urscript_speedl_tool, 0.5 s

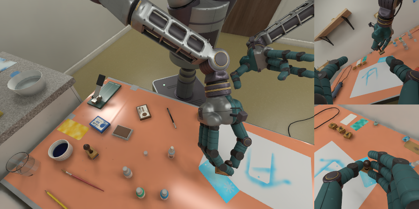R 232 531 171, 14 66 -74, -98 0 -19, 18, tips 0 -24 232, 37 16 234, 0 22 236, -37 16 233. L 424 434 482, -38 -4 -92, -77 56 29, 128, tips 0 80 232, 37 -164 207, 0 -76 235, -37 -164 207. Camera 685, -2 77 63, 100 2 0

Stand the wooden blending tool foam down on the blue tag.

speedl(in_tool([-0.086, -0.029, 0.100, 0.01, 0.00, -0.01]), a=5) # right
rq_move(251) # right
set_thumb([0.000, -0.002, 0.001]) # right
set_index([0.000, 0.000, 0.000]) # right
set_middle([0.000, 0.002, 0.001]) # right
set_ring([0.000, 0.002, 0.002]) # right
speedl(in_tool([0.000, 0.000, 0.000, 0.00, 0.00, 0.00]), a=5) # left
rq_move(94) # left
set_thumb([0.000, 0.000, 0.000]) # left
set_index([0.000, 0.000, 0.000]) # left
set_middle([0.000, 0.000, 0.000]) # left
set_ring([0.000, 0.000, 0.000]) # left
